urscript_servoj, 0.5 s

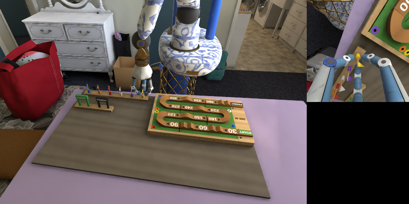R joints 14 36 -26 134 50 19 -80, 312 -197 60, 0 0 -100, 100 -7 0, 22, tips 0 -19 147, 16 9 146, -16 9 146. Torso joints 577. Base. Camera 1018 -97 594, -76 -5 -65, -7 100 0
servoj([0.2515, 0.6301, -0.4467, 2.3456, 0.8797, 0.3299, -1.4010])
rq_move(216)
set_thumb([0.000, -0.019, 0.147])
set_index([0.016, 0.009, 0.146])
set_middle([-0.016, 0.009, 0.146])
set_torso([0.577])
set_base([0.000, 0.000, 0.0000])

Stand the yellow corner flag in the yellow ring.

servoj([0.3636, 0.6774, -0.3288, 2.3354, 0.9579, 0.2585, -1.4923])
rq_move(232)
set_thumb([0.000, -0.014, 0.147])
set_index([0.013, 0.007, 0.146])
set_middle([-0.012, 0.007, 0.146])
set_base([0.000, 0.000, 0.0001])
